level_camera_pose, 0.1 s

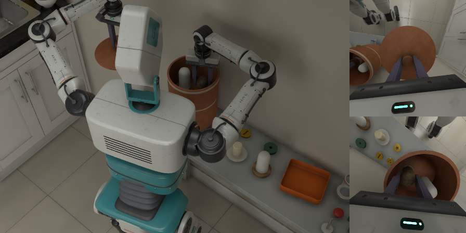R 70 1337 1314, 0 100 0, -97 0 23, 49. L -272 1214 1430, 0 100 0, -92 0 40, 37. Base. Camera 1596, -3 76 65, 100 3 0
R518834579500600500403500523049 L432804608500600500408500540037 B500500500

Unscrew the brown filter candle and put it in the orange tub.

R517834578501600500402501479039 L432803607500600500408500540000
